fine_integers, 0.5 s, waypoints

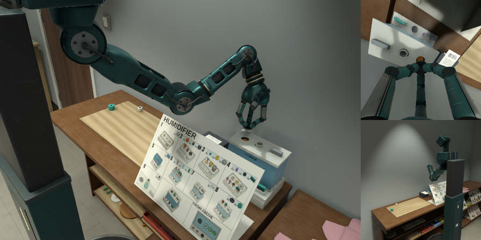R 533 -282 259, 0 2 -100, 7 100 2, 12, tips 0 -14 152, 12 7 151, -13 8 152. Base. Camera -241 -630 752, 64 56 -52, 68 -73 5
53344,-28211,25928,1072,31354,296,1198,0,-1408,15222,1182,682,15126,-1312,757,15161,0,0,0

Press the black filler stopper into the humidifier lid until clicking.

54468,-27561,20897,3425,31250,-63,0,-100,-310,14723,83,-17,14526,-304,-247,14547,1,0,2
